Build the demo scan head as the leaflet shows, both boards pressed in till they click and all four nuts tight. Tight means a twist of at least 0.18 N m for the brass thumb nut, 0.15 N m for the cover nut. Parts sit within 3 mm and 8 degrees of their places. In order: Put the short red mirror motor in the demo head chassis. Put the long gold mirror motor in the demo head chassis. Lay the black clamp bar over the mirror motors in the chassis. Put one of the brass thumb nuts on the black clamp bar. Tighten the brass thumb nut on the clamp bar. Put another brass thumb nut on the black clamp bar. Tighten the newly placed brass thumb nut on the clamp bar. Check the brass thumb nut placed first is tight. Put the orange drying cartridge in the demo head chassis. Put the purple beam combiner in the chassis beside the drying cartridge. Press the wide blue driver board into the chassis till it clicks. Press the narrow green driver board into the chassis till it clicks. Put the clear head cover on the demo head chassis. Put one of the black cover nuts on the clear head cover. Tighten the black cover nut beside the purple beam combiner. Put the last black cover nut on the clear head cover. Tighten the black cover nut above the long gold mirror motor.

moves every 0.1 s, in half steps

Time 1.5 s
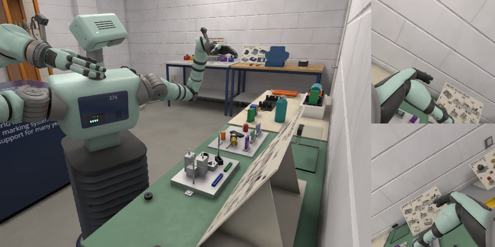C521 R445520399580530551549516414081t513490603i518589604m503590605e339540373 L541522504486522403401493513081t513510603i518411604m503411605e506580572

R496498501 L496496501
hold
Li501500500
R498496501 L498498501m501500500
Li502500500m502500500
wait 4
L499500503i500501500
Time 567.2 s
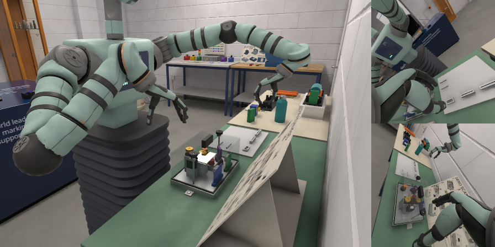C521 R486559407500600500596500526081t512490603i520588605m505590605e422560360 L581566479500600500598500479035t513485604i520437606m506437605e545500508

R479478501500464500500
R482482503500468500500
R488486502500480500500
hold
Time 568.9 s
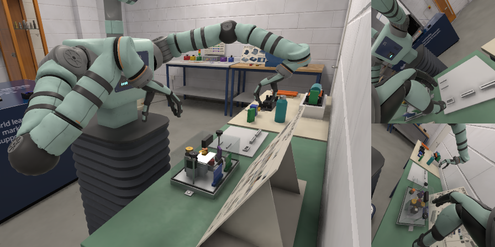C521 R483556407500600500590500544081t512490603i520588605m505590605e420559360 L581566479500600500598500479035t513485604i520437606m506437605e545500508

hold
hold
hold
hold
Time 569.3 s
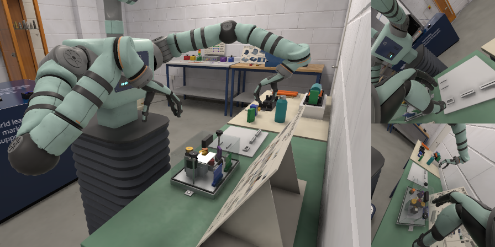C521 R483556407500600500590500544081t512490603i520588605m505590605e420559360 L581566479500600500598500479035t513485604i520437606m506437605e545500508

done
